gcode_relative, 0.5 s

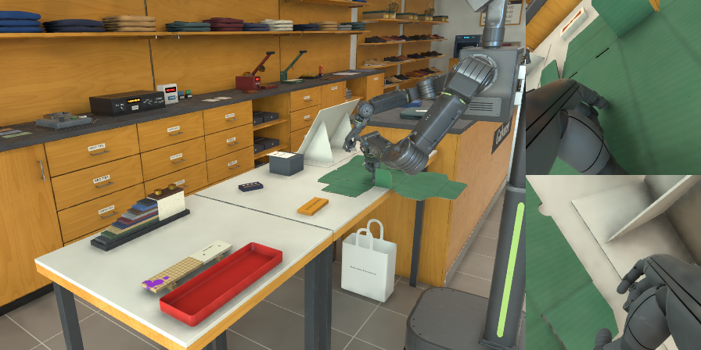R 592 -184 855, -33 -7 -94, 91 25 -33, 28, tips 13 11 91, 13 67 92, 5 36 62, -8 34 56, -18 33 50. L 418 28 810, 1 2 -100, -22 97 2, 63, tips 13 11 102, 13 -92 103, 5 -37 62, -8 -34 56, -18 -33 50. Base. Camera -145 1663 1372, 54 -78 -31, -83 -56 -3

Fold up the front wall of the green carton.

T1 G91 G1 X-0.3 Y-9.8 Z-36.0 A-1.0 B2.3 C-5.9 S28.2
T2 G91 G1 X0.0 Y0.0 Z0.0 A0.0 B0.0 C0.0 S47.6
T2 M100 (index) -0.9 0.0 0.0
